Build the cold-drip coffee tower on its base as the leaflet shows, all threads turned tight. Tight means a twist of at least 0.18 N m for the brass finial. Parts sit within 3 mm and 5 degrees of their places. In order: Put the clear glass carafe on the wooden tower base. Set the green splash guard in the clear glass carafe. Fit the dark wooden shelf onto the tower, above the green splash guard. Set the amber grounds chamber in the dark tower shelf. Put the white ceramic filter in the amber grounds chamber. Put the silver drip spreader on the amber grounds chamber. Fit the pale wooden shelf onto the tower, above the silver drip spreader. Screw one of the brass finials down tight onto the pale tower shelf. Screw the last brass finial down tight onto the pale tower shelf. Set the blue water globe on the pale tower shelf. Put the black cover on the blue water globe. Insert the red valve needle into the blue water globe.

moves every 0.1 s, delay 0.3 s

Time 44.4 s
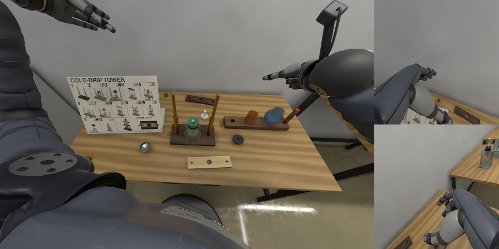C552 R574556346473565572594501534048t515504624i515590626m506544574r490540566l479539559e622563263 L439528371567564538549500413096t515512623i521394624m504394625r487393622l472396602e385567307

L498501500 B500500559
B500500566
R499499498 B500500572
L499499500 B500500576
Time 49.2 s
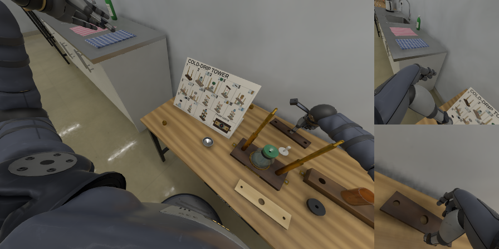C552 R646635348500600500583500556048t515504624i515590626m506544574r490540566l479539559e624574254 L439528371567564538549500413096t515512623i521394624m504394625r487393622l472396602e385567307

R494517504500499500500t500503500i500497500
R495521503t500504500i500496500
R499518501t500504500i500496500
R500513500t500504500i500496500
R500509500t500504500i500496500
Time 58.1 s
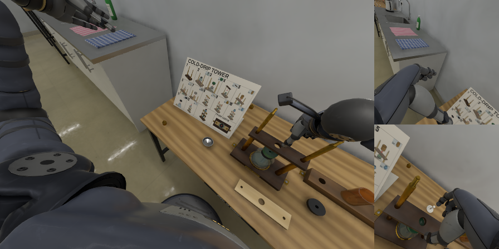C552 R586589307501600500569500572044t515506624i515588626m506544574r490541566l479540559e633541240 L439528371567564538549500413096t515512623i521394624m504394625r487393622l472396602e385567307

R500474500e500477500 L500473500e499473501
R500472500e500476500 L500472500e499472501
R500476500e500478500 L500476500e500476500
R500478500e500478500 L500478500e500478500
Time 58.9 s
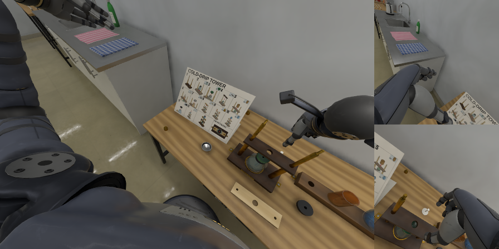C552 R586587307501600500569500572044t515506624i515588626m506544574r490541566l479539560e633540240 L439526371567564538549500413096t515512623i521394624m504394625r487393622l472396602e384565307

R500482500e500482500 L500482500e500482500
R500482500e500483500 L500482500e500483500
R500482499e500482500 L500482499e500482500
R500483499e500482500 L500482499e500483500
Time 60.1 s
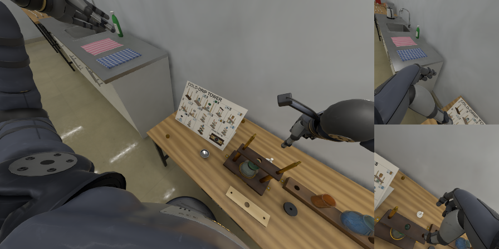C552 R586589307501600500569500572044t515506624i515588626m506544574r490541566l479539560e633541240 L439528371567564538549500413096t515512623i521394624m504394625r487393622l472396602e385567307

B498500496
B493500482
B487500464
R501499497 L502498498 B481501447
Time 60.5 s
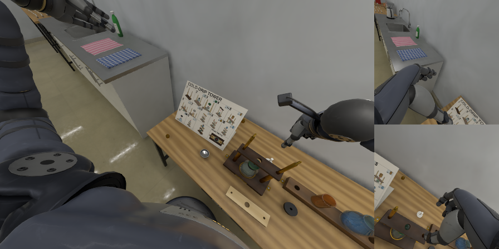C552 R586589307501600500569500572044t515506624i515588626m506544574r490541566l479539560e633541240 L439528371567564538549500413096t515512623i521394624m504394625r487393622l472396602e385567307

R502499496 L503498497 B477501438
B476501437
R500499499 B478501443
B483501454
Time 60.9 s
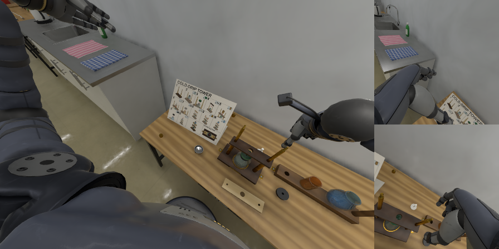C552 R586589307501600499569500572044t515506624i515588626m506544574r490541566l479539560e633541244 L439528371567564537549500413096t515512623i521394624m504394625r487393622l472396602e383567305

L498501502 B489500472
R499500503
L498501502
hold
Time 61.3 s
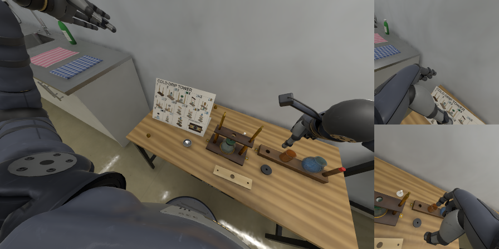C552 R586589307501600500569499572044t515506624i515588626m506544574r490541566l479539560e633541240 L439528371567564538549500413096t515512623i521394624m504394625r487393622l472396602e385567308

R499500501
hold
hold
hold
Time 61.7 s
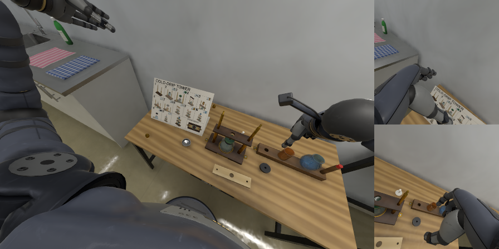C552 R586589307501600500569500572044t515506624i515588626m506544574r490541566l479539560e633541239 L438528371567564538549500413096t515512623i521394624m504394625r487393622l472396602e385567307

hold
R508510506503501503500t500499500i500501500
R517522512507503507500
R526532515510504510500
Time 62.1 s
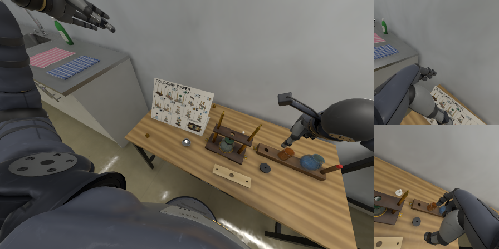C552 R586589307501600500569500572044t515506624i515588626m506544574r490541566l479539560e633541240 L438528371567564538549500413096t515512623i521394624m504394625r487393622l472396602e385567307

R531538517512503512500
R533542517513503512500
R533544517513503512500
R533545515513503511500
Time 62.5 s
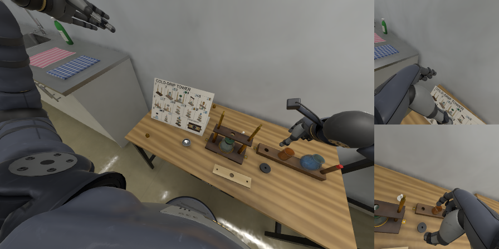C552 R594599313490599510572500569046t515505624i515588626m506544574r490541566l479539560e635546233 L438528371567564538549500413096t515512623i521394624m504394625r487393622l472396602e385567307

R533545514514502511500e499512484
R533546513514502511500
R534546511513503511500
R534546508513506511500
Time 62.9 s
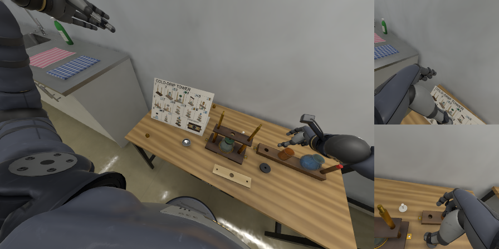C552 R607618321474592529575500567046t515505624i515588626m506544574r490541566l479539560e637555221 L438528371567564538549500413096t515512623i521394624m504394625r487393622l472396602e385567307

R533543506512509510500
R530538501511512508500
R527531497509515506500
R521523493507518504500
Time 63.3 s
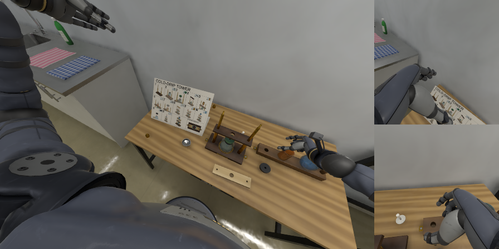C552 R621637326463580547579500562046t515505624i515588626m506544574r490541566l479539560e636562218 L438528371567564538549500413096t515512623i521394624m504394625r487393622l472396602e385567307

R517515491505519502500
R512509489503519500500
R510505488501519500500
R508504487500519500500
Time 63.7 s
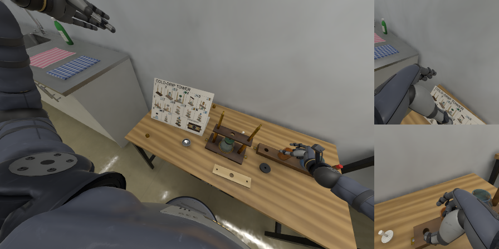C552 R632649325469571564591501543046t515505624i515588626m506544574r490541566l479539560e633573216 L438528371567564538549500413096t515512623i521394624m504394625r487393622l472396602e385567307

R508504488500519500500
R507504489500519500500e495513501
R508504490500518500500e493517501
R507505493500515500500e493517501
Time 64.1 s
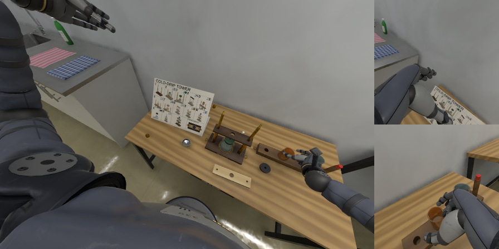C552 R638651319491569572599500512046t515505624i515588626m506544574r490541566l479539560e631578215 L438528371567564538549500413096t515512623i521394624m504394625r487393622l472396602e385567307

R505505496500512500500e492517503
R504505500500508500500e493515503
R502505502500504499500e494512503
hold
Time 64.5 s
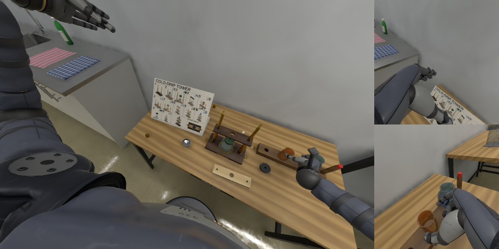C552 R641653316506569572600500491046t515505624i515588626m506544574r490541566l479539560e629583215 L438528371567564538549500413096t515512623i521394624m504394625r487393622l472396602e385567307

R500500501500501500500
hold
R500500500
R501501501
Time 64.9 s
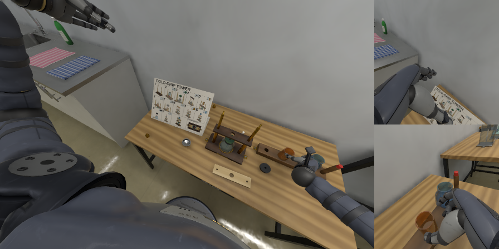C552 R642654317511569571599500485046t515505624i515588626m506544574r490541566l479539560e627588216 L438528371567564538549500413096t515512623i521394624m504394625r487393622l472396602e385567307

R501507506e495509503
R502512511500499500500e490517506
R502514513e488520506
R502512512t500504500i500496500e488518507
R501511510e490514508
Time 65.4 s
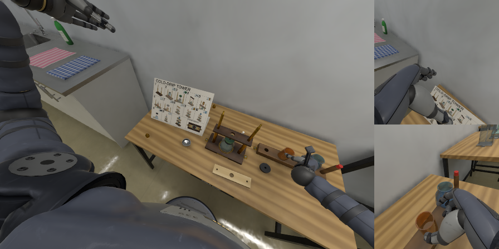C552 R642656319511569571599500485046t515505624i515588626m506544574r490541566l479539560e625592217 L438528371567564538549500413096t515512623i521394624m504394625r487393622l472396602e385567307

R501509509t500504500i500496500
R501507508t500504500i500495500
R501504505t500504500
R500502502t500504500i500495500
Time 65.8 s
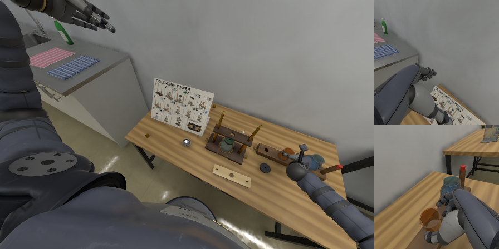C552 R643661323510569571599500485042t515508624i515586626m506544574r490541566l479539560e621597220 L438528371567564538549500413096t515512623i521394624m504394625r487393622l472396602e385567307

Rt500503500i500495500
Rt500503500i500495500
Rt500499500i500499500
Rt500507499i500493499m500500499r500500499l500501499
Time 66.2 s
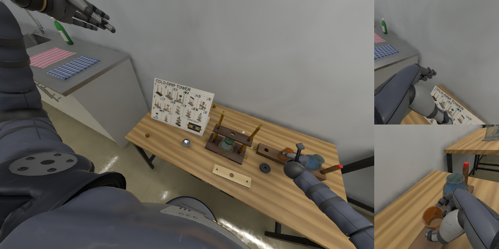C552 R643663325510569571599500486035t515512624i515581626m506544574r490541566l479539560e619599222 L438528371567564538549500413096t515512623i521394624m504394625r487393622l472396602e385567307

Rt501516498i501484498m500500497r500500497l501500497
Rt501522497i502479496
Rm500500497r500500497l501500497
R501498500t502524496i503477495m500500497r500500497l501500497
R501487500m500500497r500500497
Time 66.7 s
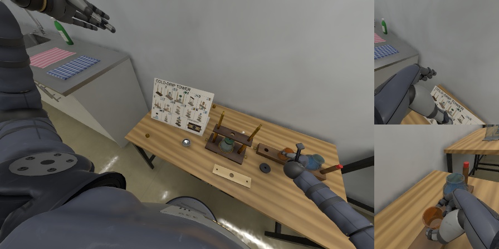C552 R643663325510569571599500486032t515514624i515578625m506544572r490541564l479539558e619599222 L438528371567564538549500413096t515512623i521394624m504394625r487393622l472396602e385567307

R499474499500501500500m500500497r500500497l500500498
R492470494500503500500m500500497r500500497l500500498
R483474487500504500500
R471484479500507500500m500500497r500501497l500501498e502498491
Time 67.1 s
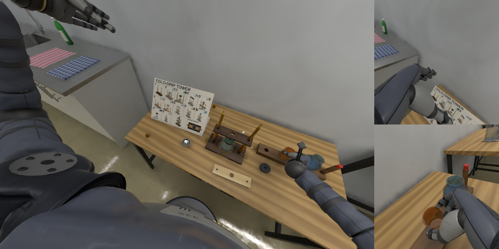C552 R643660325511569571599500485031t515515624i515577625m506544569r490540561l480539555e620598221 L438528371567564538549500413096t515512623i521394624m504394625r487393622l472396602e385567307

R463494472500510500500e493510490
R457502469500512500500e479527486
R454505468500512500500m500501498r499501499l500501499e468538483
R451505470500510500500e460541483
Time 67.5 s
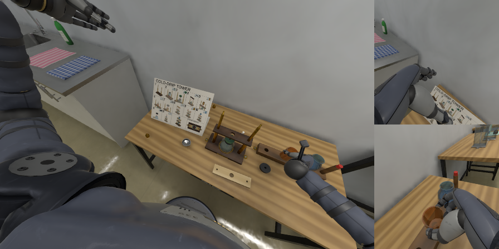C552 R634650318517569570597500477031t515515624i516577625m506544565r490541558l479540553e622595217 L438528371567564538549500413096t515512623i521394624m504394625r487393622l472396602e385567307

R450502474500508500500e454540483
R448497481r500501499l500501499e450536485
R447492489501500500500e448532488
R448487498501495499500e449527492
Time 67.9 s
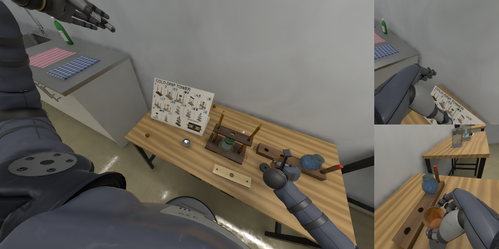C552 R615651305527570566593500462031t515515624i516577625m506545563r490542557l478541551e611609211 L438528371567564538549500413096t515512623i521394624m504394625r487393622l472396602e385567307

R450483505500491499500e458520498
R452478513500488500500e474512508
R454476518500486500500e486507516
R457475521501485500500e492505521
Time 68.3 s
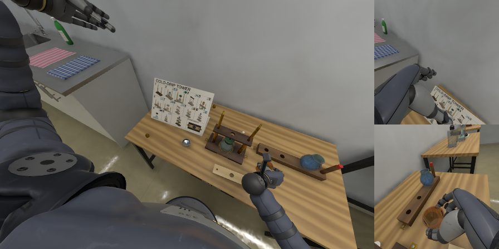C552 R593647301525569567594500465031t515515624i516577625m506545563r490543556l478542551e589623205 L439528371567564538549500413096t515512623i521394624m504394625r487393622l472396602e385567307

R459474524500484500500e493505525
R462472527500484500500e491505530
R464472529500486500500e489504535
R469472534501489500500e486502542
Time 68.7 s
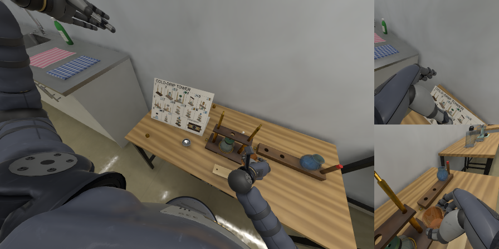C552 R570636311509570571599500488031t515515624i516577625m506545563r490543556l478542551e580627214 L438528371567564538549500413096t515512623i521394624m504394625r487393622l472396602e385567307

R476472538500494501500e483499547
R493475542500502501500e481495550
R508481544500510500500t504523496r500501500e481491549
R514490537500513500500e484491539
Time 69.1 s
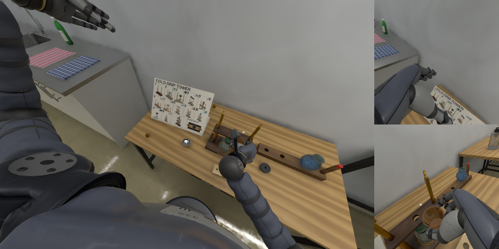C552 R557625323498569572600500503031t515515624i516577625m506545563r490543556l478542551e576628227 L438528371567564538549500413096t515512623i521394624m504394625r487393622l472396602e385567307

R513498527500511500500e489492527
R509504515501507500500
R504505506501503500500
R502504501
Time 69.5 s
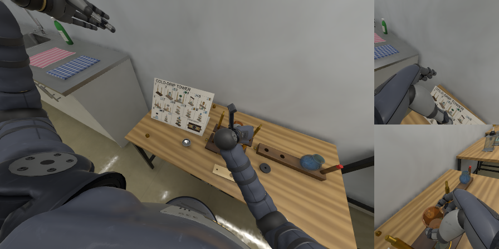C552 R560619340507570571599500490031t516515625i516577625m506545563r490543556l478542551e567625247 L438528371567564538549500413096t515512623i521394624m504394625r487393622l472396602e385567307

hold
Rt501523495
hold
hold
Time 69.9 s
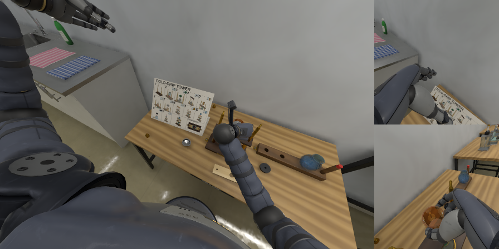C552 R562620343511569571599500485031t516515625i516577625m506545563r490543556l478542551e566624250 L438528371567564538549500413096t515512623i521394624m504394625r487393622l472396602e385567307

R499503499
R499507498500500499500
R499509498
R500509499
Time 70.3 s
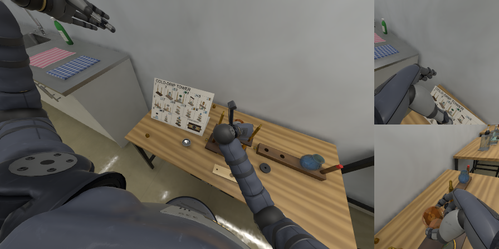C552 R562621343510569571599500485031t516515624i516577625m506545563r490543556l478542551e566624250 L438528371567564538549500413096t515512623i521394624m504394625r487393622l472396602e385567307

R500510500
R500511500
R500510499
R500507499
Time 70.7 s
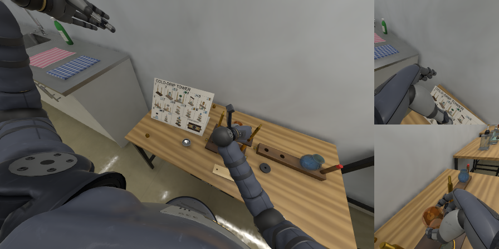C552 R562624343511569571599499485031t516515624i516577625m506545563r490543556l478542551e566625248 L438528371567564538549500413096t515512623i521394624m504394625r487393622l472396602e385567307

R500503500
R500501500
hold
hold
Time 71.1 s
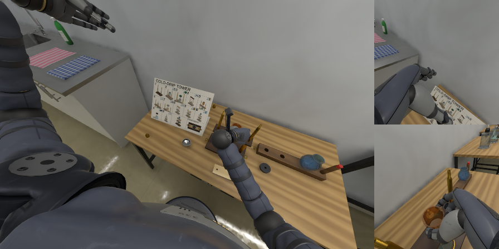C552 R562628342511569571599499485031t516515624i516578625m506545563r490543556l478542551e566626246 L438528371567564538549500413096t515512623i521394624m504394625r487393622l472396602e385567307

Rt501511499i501488499
Rt499500500i499500500
Rt500499500i500502500
Rt500497500i500502500
Rt500497500i500503500
R500499499t500493500i500507500m500499503r500499502l500499501
R499491491t499495500i500506500m500500506r500500504l501498505
R497483483499500500500t499506500i500495500m500499511r500497510l501498509e504501497
R495479484498496500500t499513500i499490500
